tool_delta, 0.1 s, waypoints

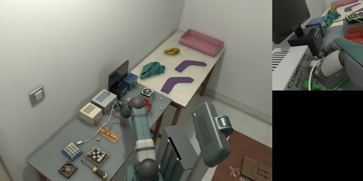R -17 1344 1299, -68 55 48, 61 6 79, 6, tips 13 34 123, 17 65 126, 7 44 66. Base. Camera 1388, 7 68 73, 99 -10 0

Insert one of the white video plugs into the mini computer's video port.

R500497500500500500513t503490501i498506499m500499511 B500500501
